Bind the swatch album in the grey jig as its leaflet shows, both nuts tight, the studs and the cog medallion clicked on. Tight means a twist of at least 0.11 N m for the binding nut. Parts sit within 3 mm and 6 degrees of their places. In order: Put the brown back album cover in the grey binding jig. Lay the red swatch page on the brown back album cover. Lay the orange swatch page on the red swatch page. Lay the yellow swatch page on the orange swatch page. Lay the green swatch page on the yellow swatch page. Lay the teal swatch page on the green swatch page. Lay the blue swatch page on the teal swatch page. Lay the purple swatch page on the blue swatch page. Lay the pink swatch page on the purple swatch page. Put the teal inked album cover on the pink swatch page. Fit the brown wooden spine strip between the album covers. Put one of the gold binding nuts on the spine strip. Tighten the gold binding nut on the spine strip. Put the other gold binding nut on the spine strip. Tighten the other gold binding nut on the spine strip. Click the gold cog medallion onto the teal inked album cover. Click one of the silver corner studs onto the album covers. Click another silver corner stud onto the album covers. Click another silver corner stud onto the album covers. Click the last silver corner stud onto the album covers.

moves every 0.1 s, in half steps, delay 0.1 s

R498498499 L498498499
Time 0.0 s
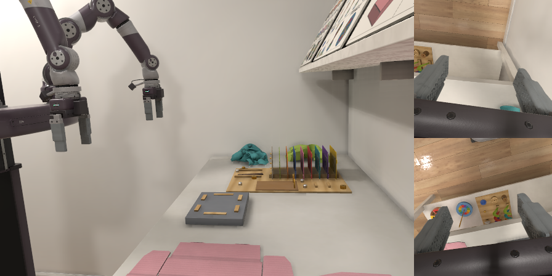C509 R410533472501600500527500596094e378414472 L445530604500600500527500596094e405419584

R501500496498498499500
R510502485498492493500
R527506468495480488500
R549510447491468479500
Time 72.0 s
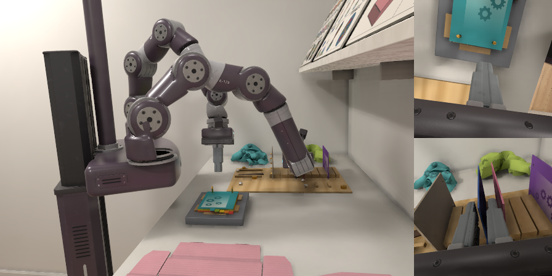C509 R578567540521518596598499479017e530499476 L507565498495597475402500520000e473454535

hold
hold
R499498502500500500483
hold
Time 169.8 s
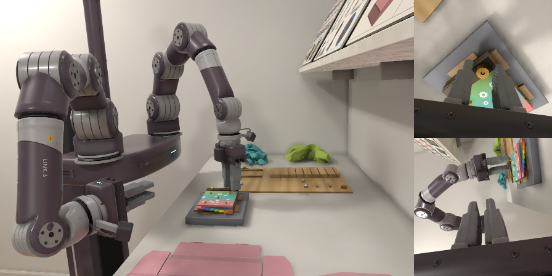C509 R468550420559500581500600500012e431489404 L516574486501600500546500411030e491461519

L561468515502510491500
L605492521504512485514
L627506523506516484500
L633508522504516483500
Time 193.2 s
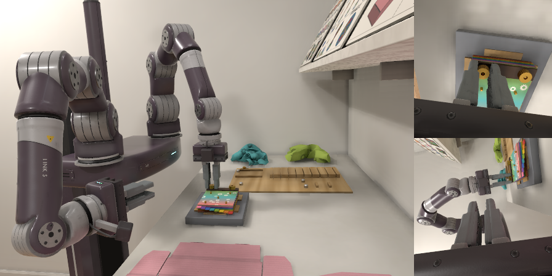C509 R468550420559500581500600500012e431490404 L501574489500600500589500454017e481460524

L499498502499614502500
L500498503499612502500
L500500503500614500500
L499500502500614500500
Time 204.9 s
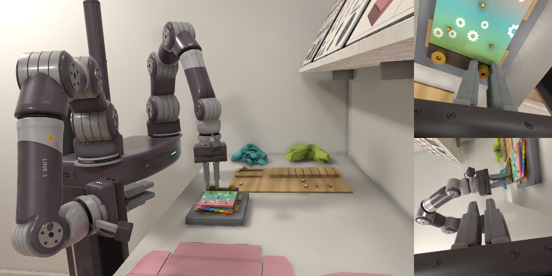C509 R468550420559500581500600500012e431490404 L501574489500600500400500501017e482459523

L499500502499570502500
L499500502500602500500
L500500503500614500500
L500500503499614502500
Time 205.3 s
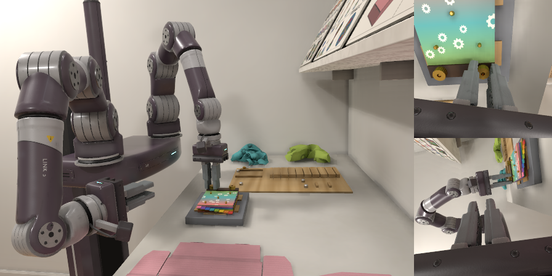C509 R468550420559500581500600500012e431490404 L501574489500600500421500562017e482459523

L500500503499612502500
L500500503499614502500
L502500501500614500500
L502500501500614500500
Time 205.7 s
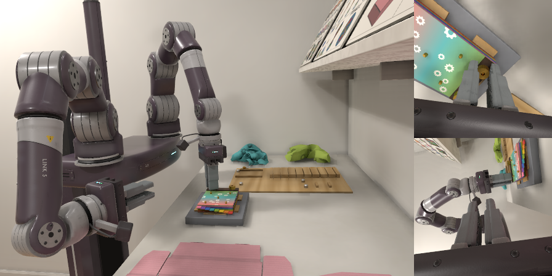C509 R468550420559500581500600500012e431490404 L501574489500600500483500598017e482459523

L500500500500614500500
L500500500500614500500
L502500501500616500500
L502500501500612500500
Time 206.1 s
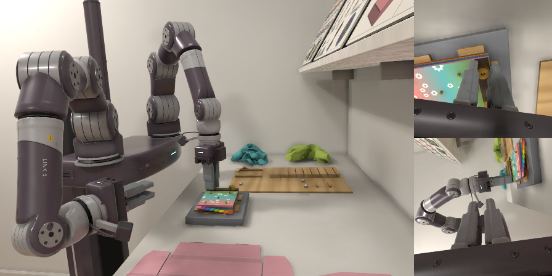C509 R468550420559500581500600500012e431490404 L501574489500600500562500578017e482459523

L500500500499614502500
L500500500499614502500
L500498500500614500500
L500498500500614500500
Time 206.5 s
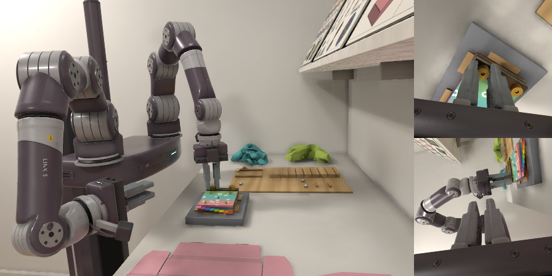C509 R468550420559500581500600500012e431490404 L501574489500600500600500495017e482459523

L500500500500614500500
L502500501499614502500
L500498500499614502500
L499498502499614502500
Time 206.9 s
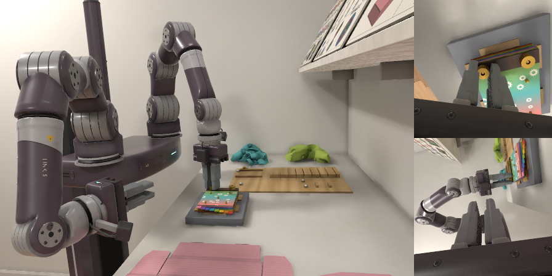C509 R468550420559500581500600500012e431490404 L501574489500600501570501429017e482459523

L499500502499612502500
L499500502499614502500
L500498503497614500500
L500498503497614500500
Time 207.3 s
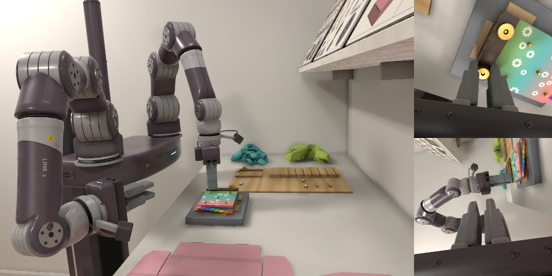C509 R468550420559500581500600500012e431490404 L501574489500600500483500401017e482459523

L499498502500614500500
L499498502500588500500
L499500502500542500500
hold
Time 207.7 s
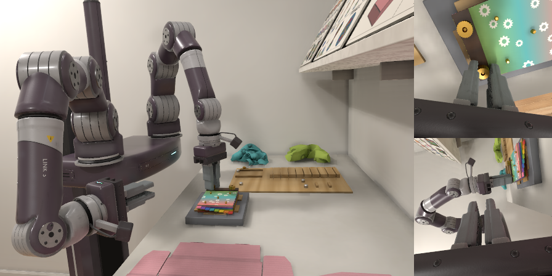C509 R468550420559500581500600500012e431489404 L501574489500600500431500428017e482459523

hold
L500498503500500500515
L500498503500500500507
hold
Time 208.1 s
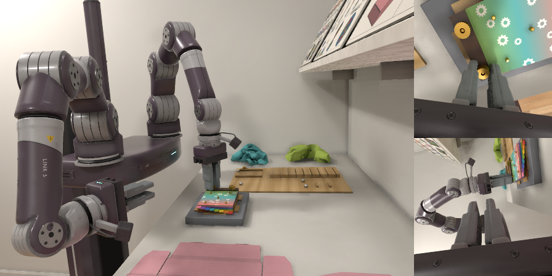C509 R468550420559500581500600500012e431490404 L501574489500600500429500429028e482459523

hold
L499500502500492500500
L499500502500454500500
L499498502498410499500
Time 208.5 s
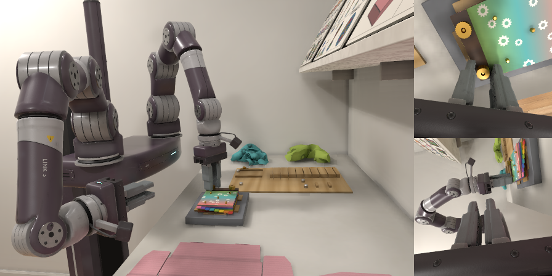C509 R468550420559500581500600500012e431489404 L501574489500600500434500425024e482459523

L500498503498390499500
L500498503500386500500
L499500502500386500500
L499500502501386498500
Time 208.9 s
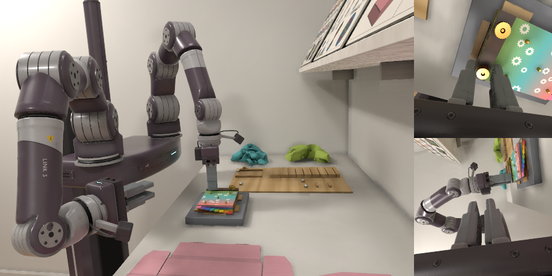C509 R468550420559500581500600500012e431489404 L502574489500600500508500400024e482459523

L499498502501386498500
L499498502500388500500
L500498503500386500500
L500498503500386500500
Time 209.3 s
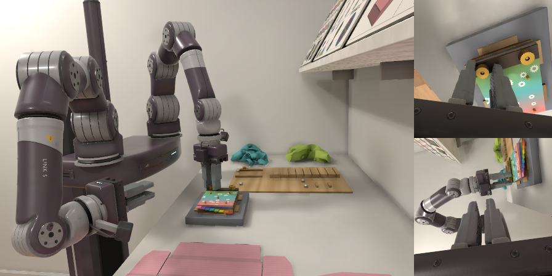C509 R468550420559500581500600500012e431489404 L501574489500600500580500440024e482459523

L499498502500386500500
L497500503500386500500
L497500503500386500500
L500498503501386498500
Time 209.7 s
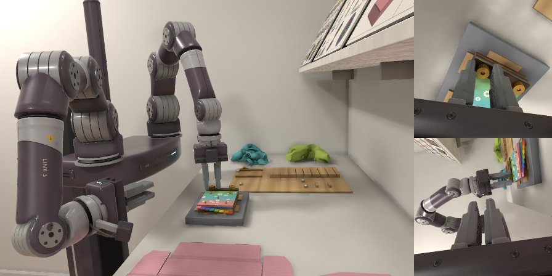C509 R468550420559500581500600500012e431489404 L501574489500600500598500520024e482459523

L500498503501388498500
L499498502500388500500
L499500502500388500500
L499500502498386499500
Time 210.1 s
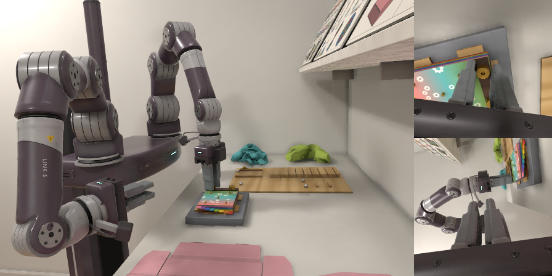C509 R468550420559500581500600500012e431489404 L501574489500600500550500587024e482459522

L499498502498386499500
L500498503500388500500
L500498503500388500500
L499498502500388500500
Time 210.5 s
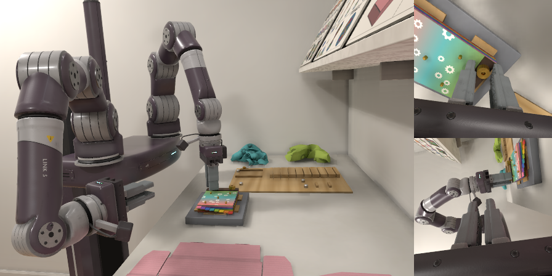C509 R468550420559500581500600500012e431489404 L501574489500600500468500595024e482459523

L499498502501386498500
L500500503501386498500
L499500502498388499500
L499498502498394499500
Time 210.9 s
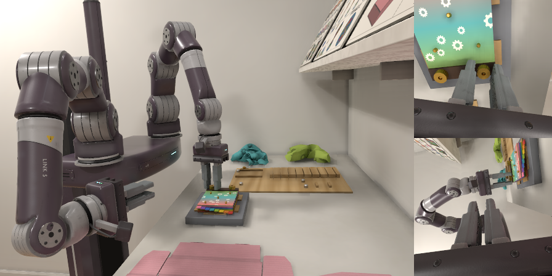C509 R468550420559500581500600500012e431489404 L502574489500600500408500540024e482459522

L499498502500432500500
L500498503500474500476
hold
hold
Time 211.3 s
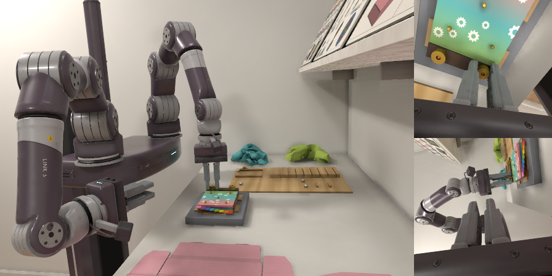C509 R468550420559500581500600500012e431489404 L501574489500600500400500499017e482459523

hold
L499498502500510500500
L499498502500550500500
L500498503500592500500
L500498503500612500500
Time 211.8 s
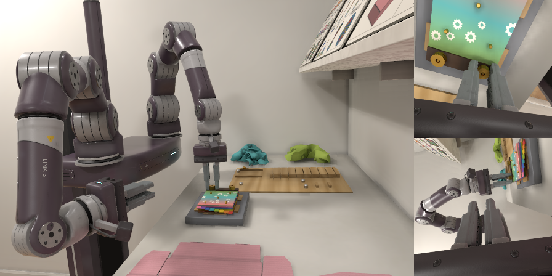C509 R468550420559500581500600500012e431489404 L501574489500600500401500515017e482459522

L500498503500618500500
L500498503499618502500
L500498503499618502500
L500500503500618500500
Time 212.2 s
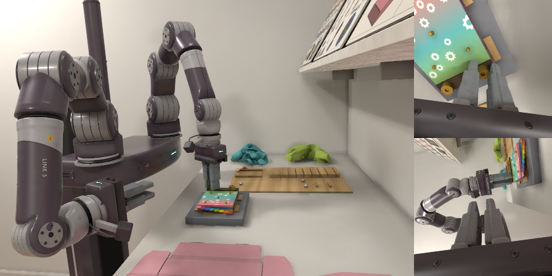C509 R468550420559500581500600500012e431489404 L501574489500600500446500584017e482459523

L500500503500616500500
L502498501500616500500
L502498501500616500500
L500498500500620500500
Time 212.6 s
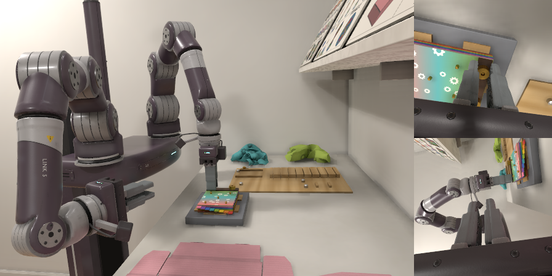C509 R468550420559500581500600500012e431489404 L501574489500600500529500596017e482459522

Re501500498 L500498500500616500500e496506505
L502498501499616502500
L500498500499618502500
L500500500500618500500
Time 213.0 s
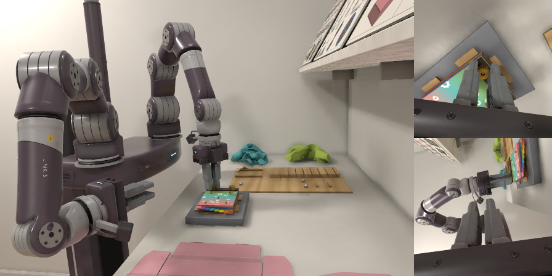C509 R468550420559500581500600500012e431489404 L501574489499600500596501529017e482459523

L499500502500618500500
L500498503499618502500
L500498503499618502500
L500500503498618499500
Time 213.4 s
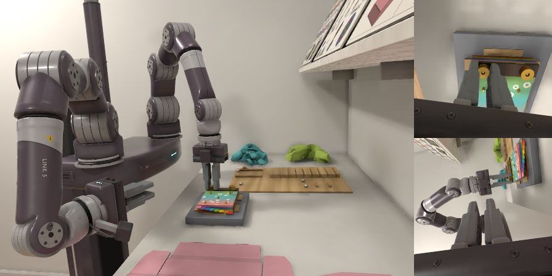C509 R468550420559500581500600500012e431489404 L501574489499600500584501445016e482459523

L500500503498610499500
L500498503500570500500
L500498503500526500500
hold
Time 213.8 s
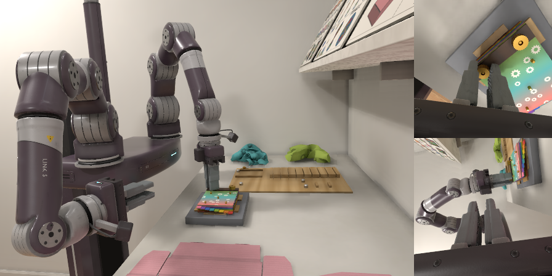C509 R468550420559500581500600500012e431489404 L501575489500600500537500407017e482459523

L499498502
L499498502500506500500
L499498502500532500500
L499498502500556500500
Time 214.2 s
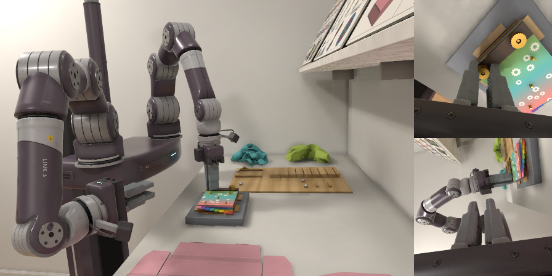C509 R468550420559500581500600500012e431489404 L501575489500600500533500406017e482459523

L499498502500544500500
hold
hold
hold
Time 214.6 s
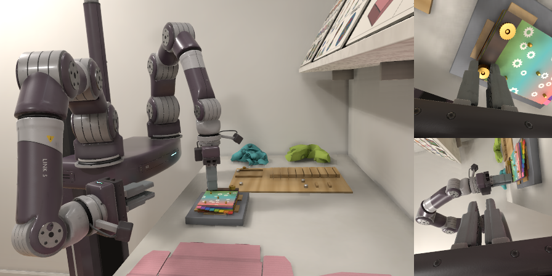C509 R468550420559500581500600500012e431489404 L501575489500600500506500400016e482459523

L502498501500502500515
L502498501500502500514
hold
hold
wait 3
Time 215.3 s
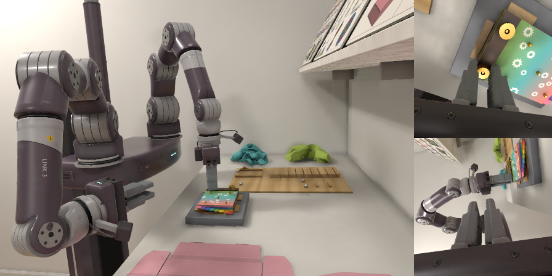C509 R468550420559500581500600500012e431489404 L502574489500600500506500400030e482459523

L497500503
hold
hold
hold
L502474510500496500500
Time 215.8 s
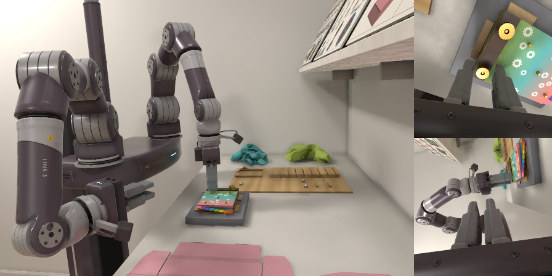C509 R468550420559500581500600500012e431489404 L501575489500600501505501400030e482459523

L509454523501488498500
L523466563508468496500
L538492605515448494510
L545506627518436494500
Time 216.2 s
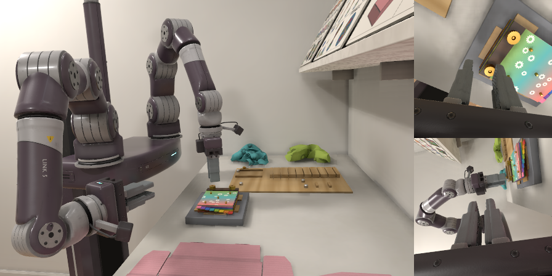C509 R468550420559500581500600500012e431489404 L504569495501600503517503401030e481455529

L547508634519432493500
L547506634521432491500
L546504632522432490500
L546506632523432485500
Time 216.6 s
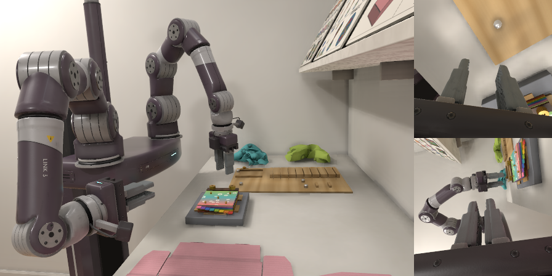C509 R468550420559500581500600500012e431489404 L514570522501599515561512421040e486454538

L547506634524430481500
L549506635525428477500
L547504634523428475500
L545504629522434477500
